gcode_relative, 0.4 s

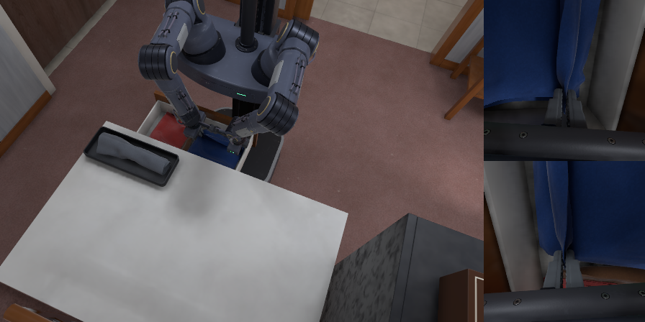R 258 -87 697, -24 6 -97, 97 -1 -24, 4. L 260 86 698, -24 -5 -97, -97 1 24, 6. Base. Camera 956 310 1940, -45 -13 -88, -36 93 5

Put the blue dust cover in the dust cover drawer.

T1 G91 G1 X0.8 Y0.2 Z0.4 A0.0 B0.2 C0.0 S8.9
T2 G91 G1 X-0.3 Y0.2 Z0.5 A0.0 B0.0 C0.0 S9.1
